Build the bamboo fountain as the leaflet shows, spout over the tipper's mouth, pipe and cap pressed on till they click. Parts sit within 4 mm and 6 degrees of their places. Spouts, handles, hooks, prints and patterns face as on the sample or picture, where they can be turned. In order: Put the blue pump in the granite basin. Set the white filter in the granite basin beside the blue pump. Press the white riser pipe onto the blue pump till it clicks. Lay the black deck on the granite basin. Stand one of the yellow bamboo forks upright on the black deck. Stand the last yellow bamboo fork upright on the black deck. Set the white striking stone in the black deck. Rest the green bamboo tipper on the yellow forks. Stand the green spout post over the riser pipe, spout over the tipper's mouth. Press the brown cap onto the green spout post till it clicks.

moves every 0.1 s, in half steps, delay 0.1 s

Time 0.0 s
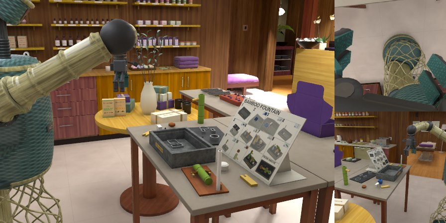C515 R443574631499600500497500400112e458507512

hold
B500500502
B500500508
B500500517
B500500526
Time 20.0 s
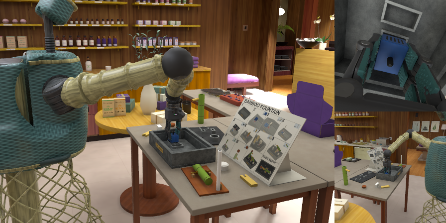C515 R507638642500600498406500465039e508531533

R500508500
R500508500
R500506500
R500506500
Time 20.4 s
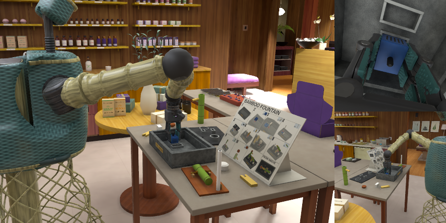C515 R507640642500600498406500465039e508532533

R498508501
R498508501
hold
R500498500
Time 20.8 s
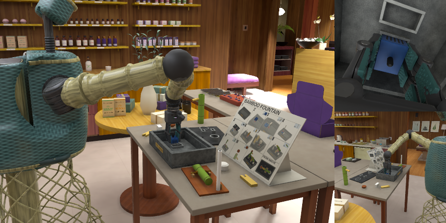C515 R507641642500600499406500465039e509532533

hold
hold
R498498501
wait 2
R500500500500500500516
hold
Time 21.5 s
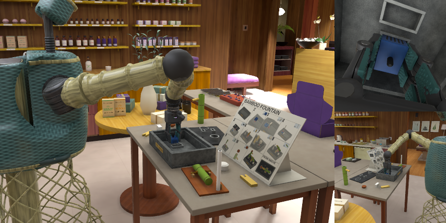C515 R507641642500600499406500465040e509532533

hold
hold
hold
hold
R498484501500500500518
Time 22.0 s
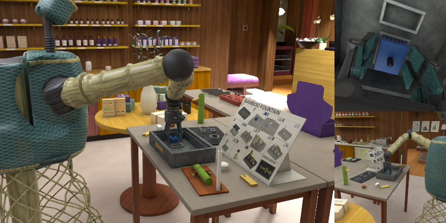C515 R507641642500600499406500465056e509532533

R498468501500502500500
R498444507500506500500
R495430512500514500500
R492436525500524500500
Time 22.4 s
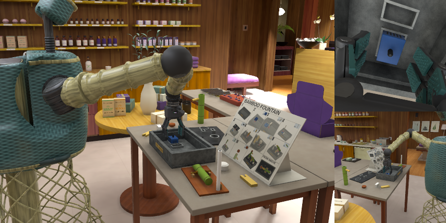C515 R507630643501600499405500470073e506527532

R487456534500532500500
R486472543500536500500
R486482546500536500500
R483488545500536500500
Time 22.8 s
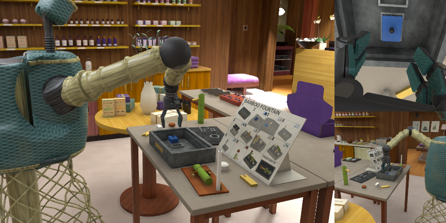C515 R504623652500600499400500495073e506521540

R483492545500536500500e507490549
R485498547500536500500
R485502547500536500500
R485504547500536500500
